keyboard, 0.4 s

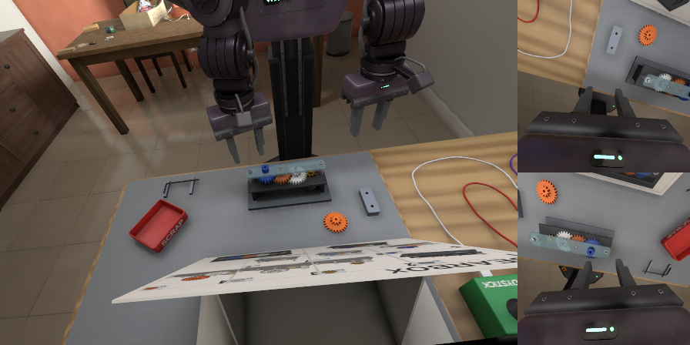R -74 368 386, 0 100 0, -94 0 -33, 44. L 180 365 427, -1 100 0, -97 -1 -26, 41. Base. Camera 523, -10 74 66, 99 14 0

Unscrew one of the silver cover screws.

R> f1 x30 L> d14 f7 s3 q1 x27
